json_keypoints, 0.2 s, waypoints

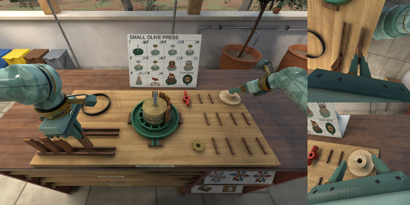R 624 -421 115, 60 24 -77, 38 -92 0, 75. L 348 246 171, 0 0 -100, -100 -3 0, 8. Base. Head 0 48. Camera 138 1 553, 67 0 -74, 0 -100 0
{"right": {"points": [552.5, -450.8, 206.9, 605.8, -377.6, 114.9, 642.1, -465.3, 115.2]}, "left": {"points": [347.6, 245.7, 291.1, 334.1, 245.3, 171.0, 361.9, 246.1, 171.1]}, "base": [0.0, 0.0, 0.000], "head": [-0.001, 0.837]}

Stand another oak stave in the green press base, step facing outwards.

{"right": {"points": [552.2, -451.9, 206.1, 605.5, -378.5, 114.2, 641.8, -466.3, 114.3]}, "left": {"points": [364.0, 132.5, 310.9, 354.5, 130.0, 190.9, 373.9, 134.8, 190.9]}, "base": [-0.1, 0.0, 0.001]}
